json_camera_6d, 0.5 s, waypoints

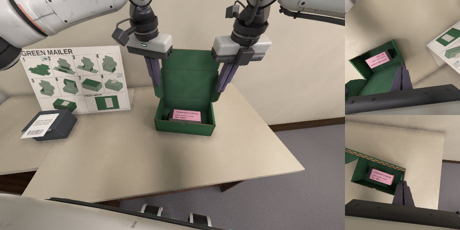R 177 -101 425, 1 53 85, 100 -6 3, 2. L -62 -128 452, 5 53 84, -92 -30 24, 2. Base. Camera 439, 0 -67 -74
{"right": {"position": [0.177, -0.101, 0.425], "rotation": [-0.071, -0.847, 0.527, 0.997, -0.065, 0.030], "gripper": 0.002}, "left": {"position": [-0.062, -0.128, 0.452], "rotation": [-0.382, 0.791, -0.478, -0.923, -0.301, 0.239], "gripper": 0.002}, "base": [0.000, 0.000, 0.000]}

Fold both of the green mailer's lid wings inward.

{"right": {"position": [0.156, -0.068, 0.423], "rotation": [0.259, -0.932, 0.255, 0.962, 0.226, -0.153], "gripper": 0.000}, "left": {"position": [-0.051, -0.092, 0.447], "rotation": [-0.040, 0.959, -0.281, -0.997, -0.020, 0.073], "gripper": 0.000}, "base": [0.000, 0.000, 0.000]}
